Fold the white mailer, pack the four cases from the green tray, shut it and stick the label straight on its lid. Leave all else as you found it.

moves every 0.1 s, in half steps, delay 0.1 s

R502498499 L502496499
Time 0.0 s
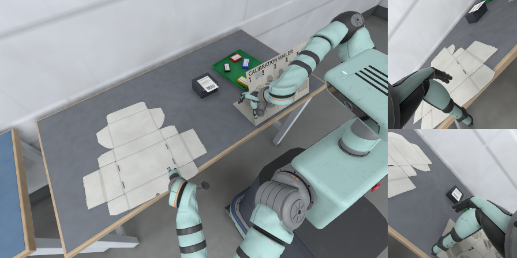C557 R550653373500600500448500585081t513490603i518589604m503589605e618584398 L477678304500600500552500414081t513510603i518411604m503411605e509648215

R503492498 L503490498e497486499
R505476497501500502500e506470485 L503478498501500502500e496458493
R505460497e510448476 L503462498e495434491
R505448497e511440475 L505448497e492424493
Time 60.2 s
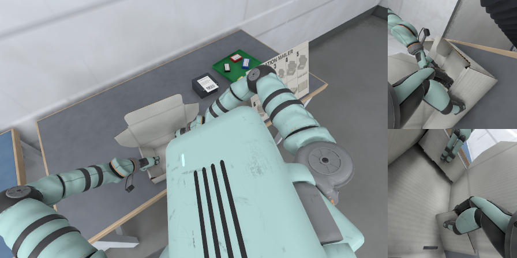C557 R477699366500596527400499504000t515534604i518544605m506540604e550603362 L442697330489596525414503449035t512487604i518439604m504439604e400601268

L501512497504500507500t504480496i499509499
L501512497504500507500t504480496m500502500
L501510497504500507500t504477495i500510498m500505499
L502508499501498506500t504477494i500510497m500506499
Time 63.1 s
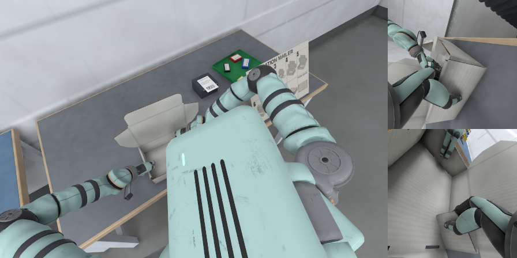C557 R478699366499596527400498504000t513534603i517545605m503541606e550603362 L438700328483589541413507450007t514471603i519452604m504451603e395609258

L502512499510498510500
L501516497508500507500
L501516497505500504500t501495498
L502516499t502495498i499502499
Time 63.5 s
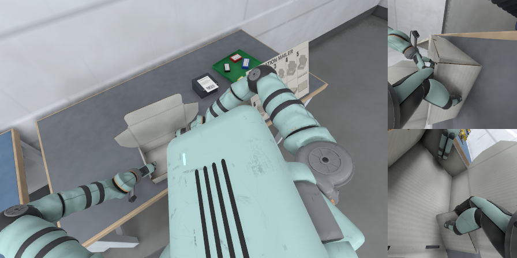C557 R478699366499596527400498504000t513534603i517545605m503541606e550603362 L438702328475585547414503449007t513472604i519452604m504451603e396610260

L500518500t502494498
L499518498503500501500t501497499i499499500m499496502
Rt497520490i499483491 Lt500499500i499497501
R499502503t498509497i500493497m500498499 Lt501495499i499500500m499498501
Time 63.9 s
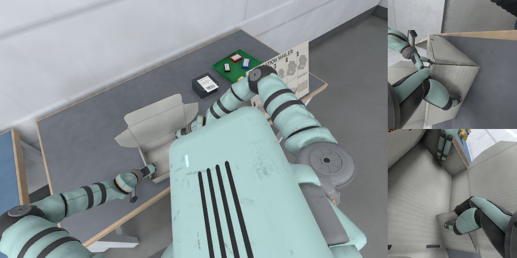C557 R478699366499596527400498504000t513534603i517545605m503542606e550603362 L438703328475585547414503449008t513473603i519453603m504451603e396611260

R498496501t500499500i499500500m500501500 L497516499t501490498i499503499m500501500
R498496501i499501500 L497514499t501489497i499505498m500502499
R498494501t499499500i499502500m500502500 L497508499i500504499
R511464499494498497500t499498500i500502500m500502500 L497506499t502491498i500502500m500501500
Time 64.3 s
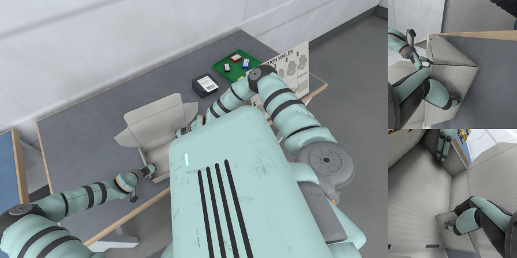C557 R478699366499596526400498504000t514532604i517546605m503543606e550602362 L438703328475585546414502449008t512472604i517454603m503449604e396611260

R525428495490496494500t499496500i500505500m500505500 Lt502492498i500501500
R541414495487494498500t499488500i500510500m500513499 Lt501494499m500500501
R556418498486494503500t499485500i501513500m500517500 Lt501496499i499500500m500499501
R576444508485494515500t500489500i501509500m500512499 Lt500498500i500499501m500498501
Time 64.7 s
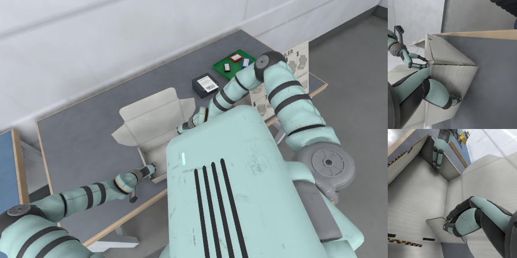C557 R483687365500598521400500501009t513528604i517551605m503548606e555589362 L438703328475585547414503449007t513471604i518453604m503450604e396611260

R590472518487496526500t500496500m500507500 Lt500499500i500498501
R600486527488498532500m500502500 Lt500501500m500498500
R601492526489498534500 Li500498500
R601494526491498533500 Lt500501500i500497500
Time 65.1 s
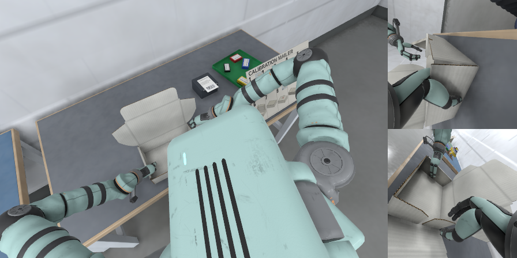C557 R500679368483598511401483499030t513518604i518560605m503561605e585591361 L438703328475585547414502449011t512473604i517451605m503448605e396611260

R601494526492498534500 Lt500499500
R603494525492498534500
R603496525491498533500 Lt501499500
R589510524492498530500 Lt501499500
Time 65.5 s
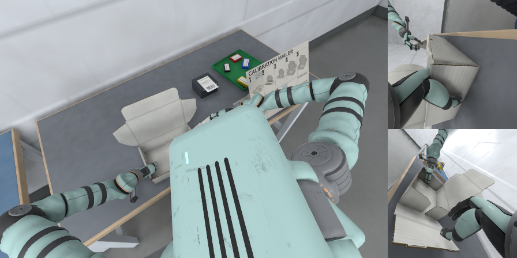C557 R522677373459591505409459499030t513518604i518560605m503561605e614604348 L438703328475585547414503449014t512474604i517449605m503447605e396612260

R571532520494498526500 Lt501498500
R543554511497500515500
R517566502498500505500
R502546499
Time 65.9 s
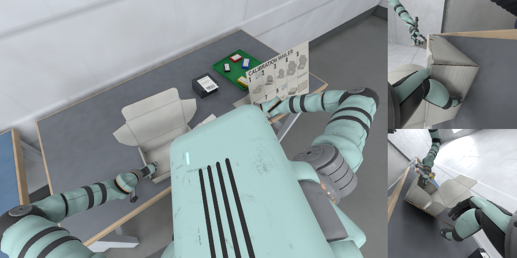C557 R537686377443582500418443500030t513518604i518560605m503561605e619615343 L438703328475585547414503449014t513474605i517448605m503447605e396612260

R499516498
hold
Lt500497500
hold
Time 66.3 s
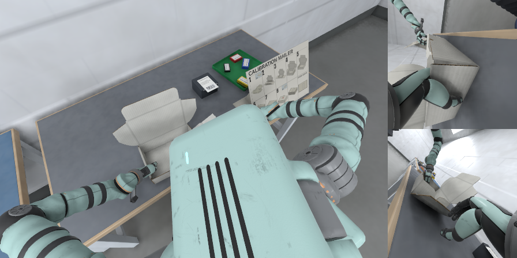C557 R537690377443582499418443500030t513518604i518560605m503561605e618617343 L438703328475584547414503449014t513474605i517448605m503447605e396612260

R499500498500502500500
R498504497t500498500i500502500m500501500
R478510485t500492500i500508500m500507500
R453510474501498502500 Lt501497499
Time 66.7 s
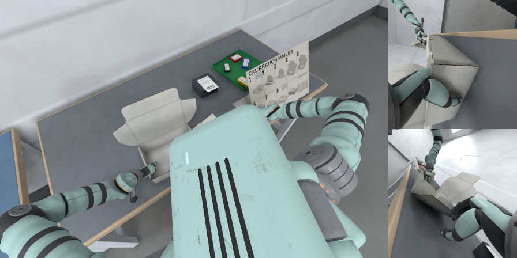C557 R537691376443582500418443501031t513518604i518561605m503561605e618618343 L438703328475585547414503449013t513474605i517448605m503447605e396612260

R439488470501492506500
R437460469500484512500
R433452466498480517500
R428460465497480520500 Lt500497499
